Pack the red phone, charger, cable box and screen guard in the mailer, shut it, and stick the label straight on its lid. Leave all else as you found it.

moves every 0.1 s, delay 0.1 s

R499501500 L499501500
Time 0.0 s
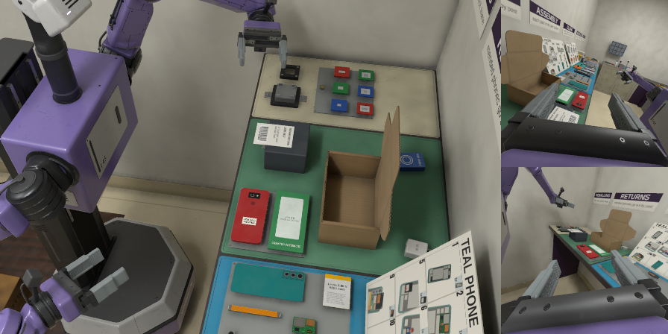C551 R433738382571507570567461436094e322753385 L510716510503507400401490496094e439672534

R499498500 L499498500
R499493500e504491494 L499492500e507495500
R498484501e503482494 L498484501e507486500
R498475501e503473494 L498475501e506478500
R498469501e504470493 L498469501e504475501
R498468500e504470492 L498468500e504475501
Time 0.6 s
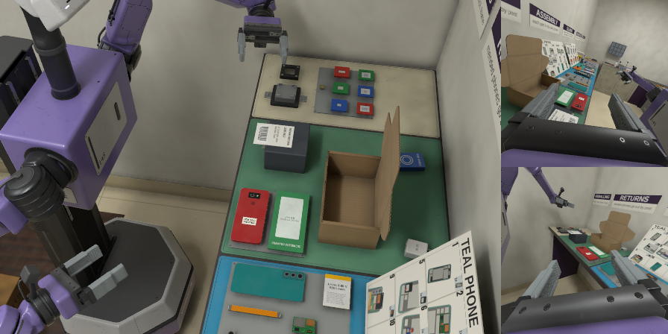C551 R433732382571507570567462436094e322746385 L510710510503507400401490496094e438665534

R499471500e504472493 L499471500e506476500
R498474500e504472493 L499474500e507477500
R499476500e504473493 L499476501e508478500
R499475500e504473493 L499475501e507478500
R498475501e504473493 L498475501e507478500
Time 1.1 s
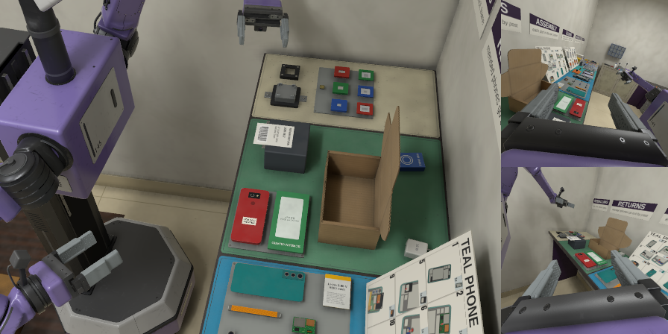C551 R433719382571507570567462436094e322735385 L510698510503507400401490496094e438653534

R498476501e504473494 L498476500e508478499
R498481501e503473495 L498480500e510479498
R499488500e504480494 L499488500e511486498
hold
hold
